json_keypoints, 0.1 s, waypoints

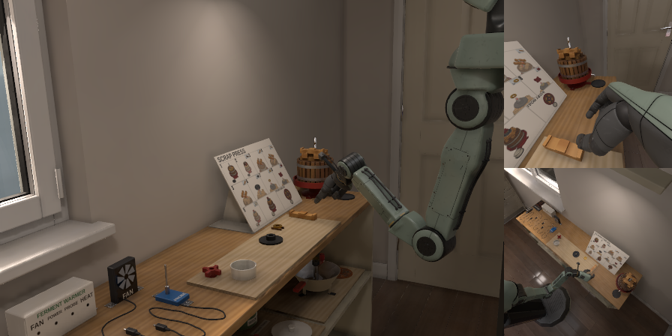R 647 -38 890, 63 18 -76, 28 -96 0, 23, tips 19 27 148, 20 86 149, 8 52 89, -13 48 80. Camera -533 1279 1408, 75 -63 -22, -65 -76 -4
{"arm": {"points": [572.0, -60.1, 980.9, 641.4, -17.6, 890.1, 653.5, -58.6, 890.3], "thumb": [19.4, 27.1, 148.4], "index": [19.6, 85.5, 149.5], "middle": [8.1, 52.2, 89.0], "ring": [-13.3, 48.3, 79.7]}}

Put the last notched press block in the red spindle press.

{"arm": {"points": [562.7, -46.2, 969.2, 631.6, -3.2, 878.3, 643.8, -44.1, 878.3], "thumb": [19.0, 26.8, 148.4], "index": [19.1, 85.2, 149.4], "middle": [7.4, 52.0, 88.6], "ring": [-13.3, 48.0, 79.1]}}
